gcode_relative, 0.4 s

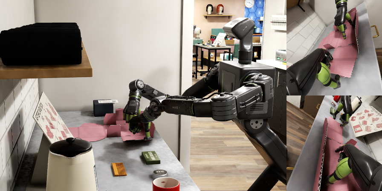R 528 -157 13, 3 1 -100, 36 93 2, 73, tips 15 -15 122, 16 103 124, 7 44 74, -10 40 66, -21 39 59. L 540 83 36, 10 -14 -98, -56 81 -17, 37, tips 15 -10 112, 15 -82 112, 6 -43 74, -10 -40 66, -22 -39 59. Base. Camera 815 1769 576, -17 -97 -20, -99 17 0

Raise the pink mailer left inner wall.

T1 G91 G1 X-0.4 Y-0.1 Z0.2 A0.0 B0.0 C0.0 S58.0
T1 M100 (thumb) -0.5 -0.5 -1.0
T1 M100 (index) -0.1 -0.9 -0.1
T2 G91 G1 X-0.7 Y-28.2 Z25.7 A0.0 B0.0 C0.0 S27.1
